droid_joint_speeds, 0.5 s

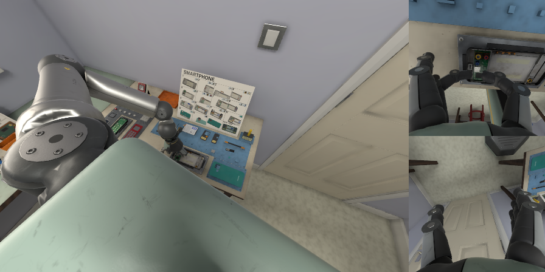R joints -2 132 15 120 -74 41 42, 396 -398 1214, 0 0 -100, 0 100 0, 126, tips 0 -75 145, 23 74 147, 0 74 147, -23 74 147. L joints 79 74 -121 128 -57 -27 -122, 294 336 812, 0 -1 -100, 19 -98 1, 15, tips 0 17 129, 23 -82 143, 0 -15 131, -23 -82 143. Torso joints 790. Base. Head 33 58. Camera 111 38 1502, 44 29 -85, 55 -84 0

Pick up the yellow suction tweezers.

[0.00, -0.01, 0.00, 0.01, 0.00, -0.01, 0.01, 0.00, 0.000, 0.000, 0.000, 0.000, 0.000, 0.000, 0.000, 0.000, 0.000, 0.000, 0.000, 0.000, 0.19, -0.51, 0.19, -0.13, -0.30, 0.31, 1.26, 0.79, 0.000, 0.009, 0.000, 0.000, -0.027, -0.020, 0.000, -0.005, 0.000, 0.000, -0.029, -0.020, 0.004, 0.000, 0.000, 0.000, 0.00, 0.00]
